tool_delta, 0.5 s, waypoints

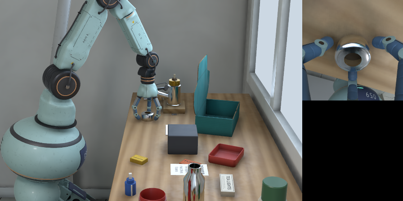R -14 729 1981, 0 100 0, -12 0 -99, 70, tips 0 -43 147, 37 22 147, -37 22 147. Base. Camera 749, 0 32 95, 100 0 0

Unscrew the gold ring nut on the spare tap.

R508489383500500518499t500500500i500500500m500500500 B500500500
